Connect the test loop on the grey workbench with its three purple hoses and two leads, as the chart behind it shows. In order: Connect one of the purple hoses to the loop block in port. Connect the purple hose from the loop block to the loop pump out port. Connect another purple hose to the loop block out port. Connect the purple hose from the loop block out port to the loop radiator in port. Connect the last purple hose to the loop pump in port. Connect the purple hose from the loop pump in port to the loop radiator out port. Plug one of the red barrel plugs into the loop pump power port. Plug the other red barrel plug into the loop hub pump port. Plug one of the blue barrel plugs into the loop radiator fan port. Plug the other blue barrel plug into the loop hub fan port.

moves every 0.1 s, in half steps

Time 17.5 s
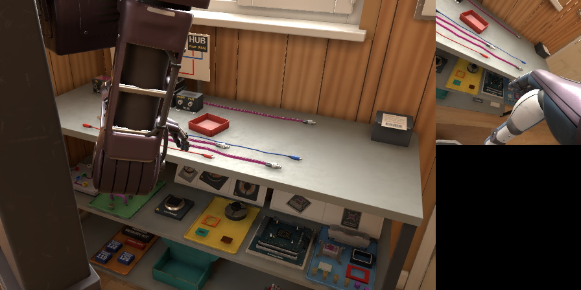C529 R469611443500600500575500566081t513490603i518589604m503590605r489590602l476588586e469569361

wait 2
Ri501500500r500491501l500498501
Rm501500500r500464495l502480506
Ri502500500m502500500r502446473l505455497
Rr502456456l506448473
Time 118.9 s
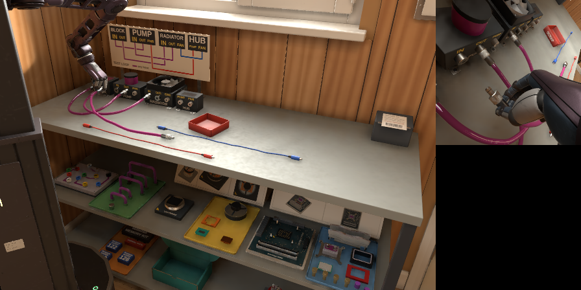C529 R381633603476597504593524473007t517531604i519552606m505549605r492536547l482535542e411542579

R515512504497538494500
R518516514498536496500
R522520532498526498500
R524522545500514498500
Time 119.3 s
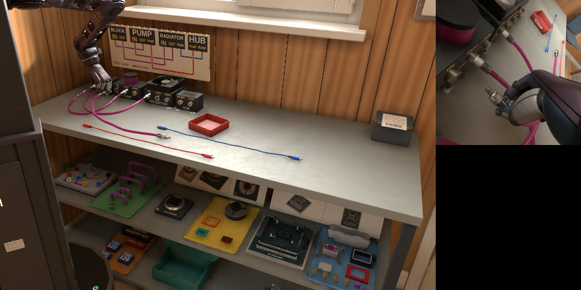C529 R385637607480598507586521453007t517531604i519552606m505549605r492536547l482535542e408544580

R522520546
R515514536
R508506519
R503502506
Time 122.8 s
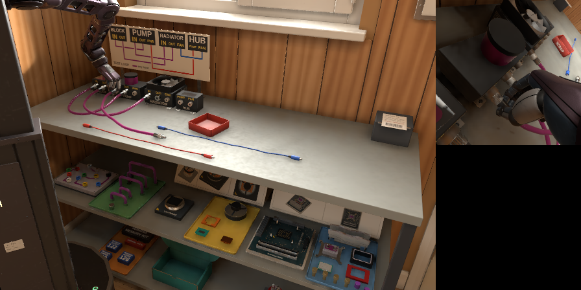C529 R390639620481598506595520474007t516531604i518552606m504549605r492536547l482535542e403547582

R497498492
R495498493
R495498493500500500500
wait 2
R498498498t501536478i498479490m499482489r500500501l500500501
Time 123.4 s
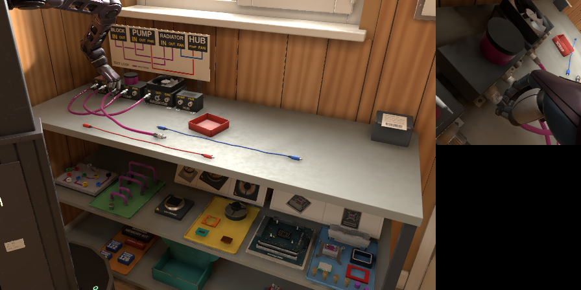C529 R390640619481598506595520475007t517531604i519552606m505549605r492536547l482535542e404547582

R498498500t498519491i499489496m500492495r500500503l501499503
Rt496498499i501501499m500504499r500498506l501498506
Rt495490500i503506500m500508500r500498507l501498506
R500498498t495488500m500509500
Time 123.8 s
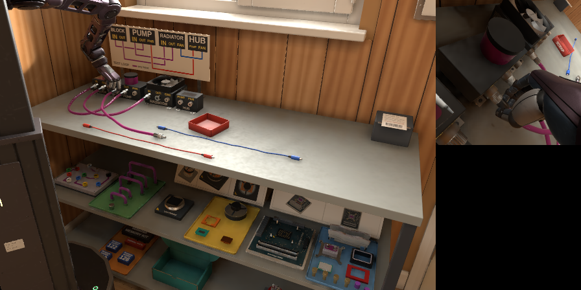C529 R390640619481598506595520475013t515529604i519555605m505553605r492534552l482533548e404547582

Rt496489501i502504500r500499503l500499502
Rt499496500m500502500l500500501
Ri501500500
Ri500499500
Rt501501500
R500498498m500501501
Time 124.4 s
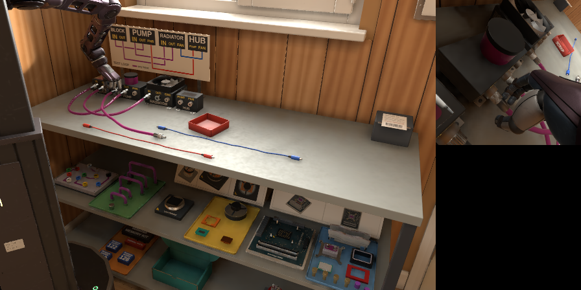C529 R390639619481598506595520475025t512520604i520558605m505558605r492533555l482533550e404547582

R502486498
R503472496i500501500
R503458490
R500452484t500498500i500502500m500502499
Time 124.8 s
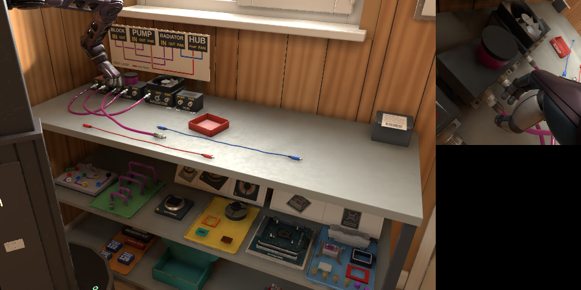C529 R390636619481598506595520475025t513521604i520558605m505558606r492533555l482533550e407544581

R493452477e527468491
R488454469t500498500i500502500m500502500e525470491
R486462469e517476494
R489472477e510480497
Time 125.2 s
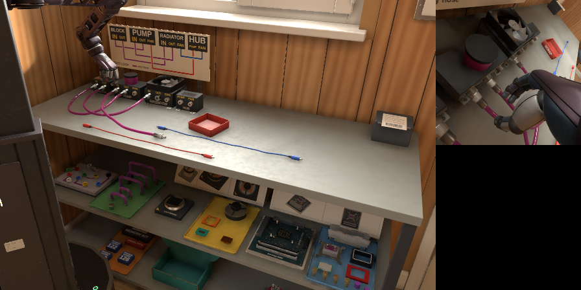C529 R389626613481598507595520475030t513519604i520560605m505561605r492533555l482533550e412538579

R494484487
hold
hold
hold
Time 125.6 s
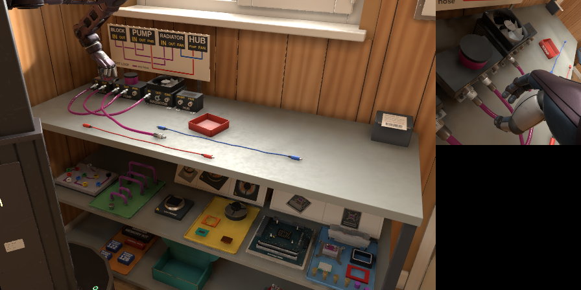C529 R388624612481598506595520475030t513519604i520561605m505561605r492533555l482533550e413536579

B498498496
B494493484
B488487467
B482481451
